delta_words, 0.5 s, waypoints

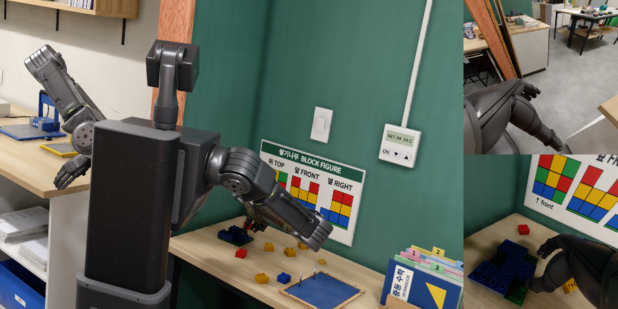R 155 741 1832, -28 93 24, 64 0 77, 47, tips 13 9 104, 20 68 105, 5 69 105, -8 33 52, -18 34 47. L -463 595 1745, -26 82 52, 71 -21 67, 81, tips 13 10 103, 18 -89 104, 3 -89 105, -11 -90 102, -24 -88 86. Base. Camera 790, 3 25 97, 99 -12 0

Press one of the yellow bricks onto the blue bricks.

R right 149 up 2 near 59 cw 30 tipleft 1 close 1t500500500i500500500m500499500r500500504l501499504 L right 0 B500500500
